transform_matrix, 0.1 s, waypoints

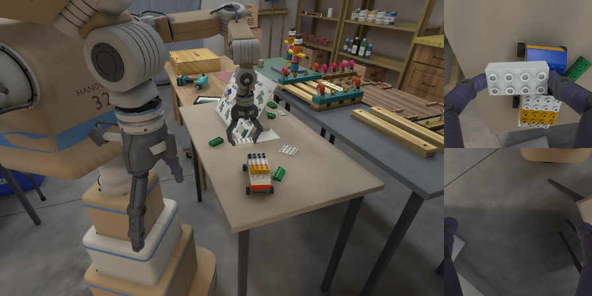R 319 -261 306, 0 0 -100, 0 100 0, 126, tips 0 -74 146, 0 74 147. L 367 241 135, 0 0 -100, 92 39 0, 57, tips 0 36 145, 0 -37 146. Base. Camera 500 -519 604, -23 81 -54, 97 25 -3
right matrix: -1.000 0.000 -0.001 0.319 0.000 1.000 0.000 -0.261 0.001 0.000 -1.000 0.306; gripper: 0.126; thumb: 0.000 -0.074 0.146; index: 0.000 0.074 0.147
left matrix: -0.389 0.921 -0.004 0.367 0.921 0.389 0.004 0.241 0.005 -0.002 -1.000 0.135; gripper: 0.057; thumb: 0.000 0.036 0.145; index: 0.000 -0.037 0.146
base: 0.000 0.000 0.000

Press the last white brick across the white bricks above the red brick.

right matrix: -1.000 0.000 0.000 0.319 0.000 1.000 0.001 -0.261 0.000 0.001 -1.000 0.306
left matrix: -0.297 0.955 0.003 0.419 0.955 0.297 0.002 0.165 0.001 0.004 -1.000 0.141; gripper: 0.042; thumb: 0.000 0.005 0.136; index: 0.000 0.010 0.127
base: 0.000 0.000 0.001
